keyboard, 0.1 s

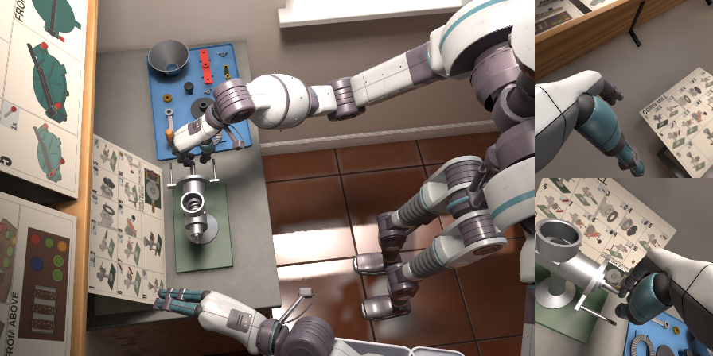R -185 1189 645, 0 100 0, -99 0 -12, 12, tips 21 42 154, 30 75 154, 6 74 155. L -142 1008 204, -62 77 17, 74 64 -20, 119, tips 21 14 152, 30 -130 154, 6 -130 154. Base. Camera 2225, 0 90 44, 100 0 0

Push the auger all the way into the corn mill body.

R> s2
